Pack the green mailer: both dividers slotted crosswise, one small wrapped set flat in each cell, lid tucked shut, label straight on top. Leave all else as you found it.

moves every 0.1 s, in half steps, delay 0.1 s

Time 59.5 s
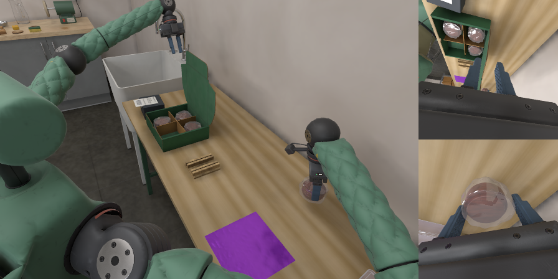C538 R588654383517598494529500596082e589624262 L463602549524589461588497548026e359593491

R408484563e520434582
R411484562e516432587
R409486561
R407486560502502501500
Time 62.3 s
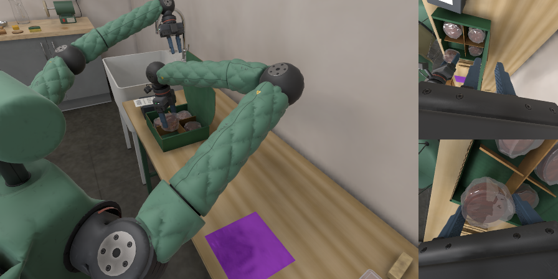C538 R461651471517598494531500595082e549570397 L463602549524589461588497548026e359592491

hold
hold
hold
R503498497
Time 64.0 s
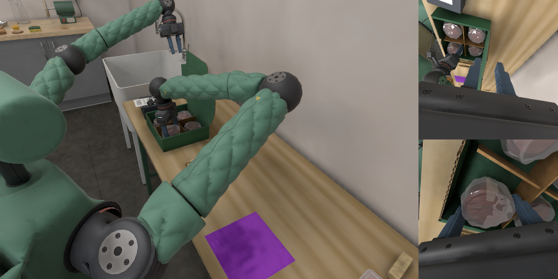C538 R462667470517598494532500595082e550578400 L463602549524589461588497548026e359592491

R501518496
hold
hold
R501498498500500500510
R501498498500500500506
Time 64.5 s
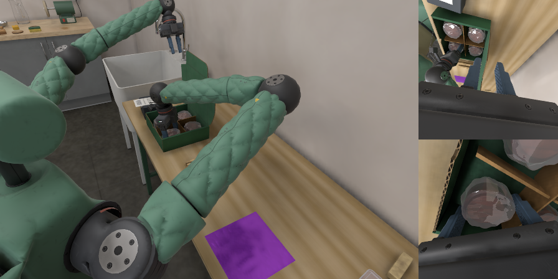C538 R462672470517598495532500595082e550580401 L463602549524589461588497548026e359592491

hold
hold
R499492497 L502500494
R494468498 L510520482
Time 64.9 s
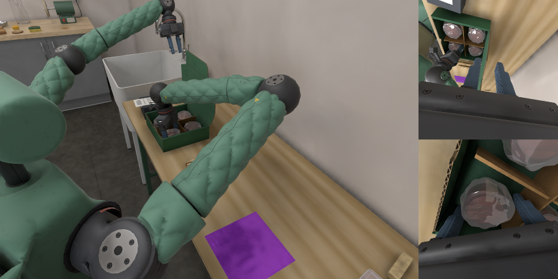C538 R462672470517598494532500595088e550580401 L463602549524589461588497548026e359592491

R491440501 L518540470499500502500
R487414502 L524552464e506530506
R487398500501502503500 L524550466e508528507
R511402487506508508500 L514528477e515526507
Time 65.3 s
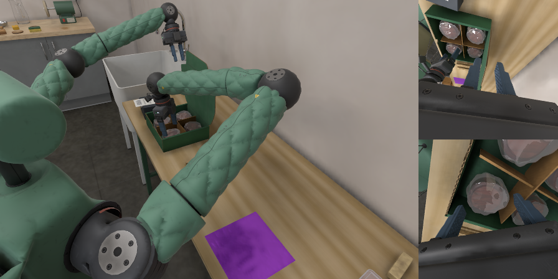C538 R460659471517598495532500595088e549575399 L467611544523589461588498548026e356596492

R539414471512516514493 Le522516505
R564432458517524518500
R573442450519528521500e587510394
R577448449518528523493e587518385
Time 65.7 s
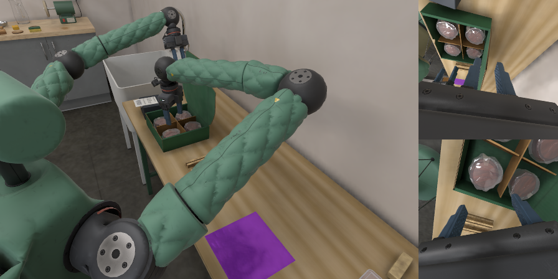C538 R469642465506600503544495590081e559570385 L468613542523589461588498548026e355598492

R577446449520528523500e585526378
R577448451518528523493e577534380
R580446452520530523500e570538373
R582444461519530525493e560542379
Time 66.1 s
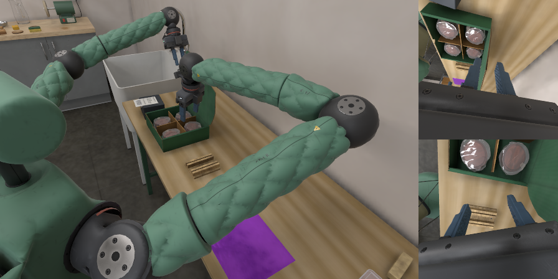C538 R485632454491598517563492577067e576573358 L468614542523589461588498548026e355598492

R585440477521532526500
R584442506523534526493
R582444533523534526500
R566454549518528523493
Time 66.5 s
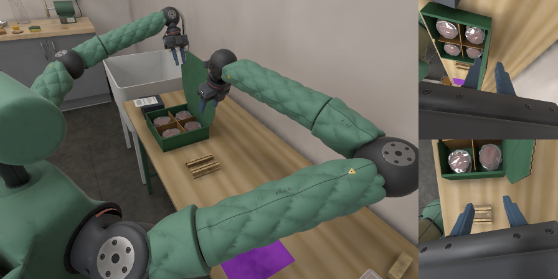C538 R504620452479591536580495559053e588582332 L468613542523589461588498548026e355598492

R549464551515522518500e506516494
R525480533510512509493 L496498499
R507490511
R498496499501500498493
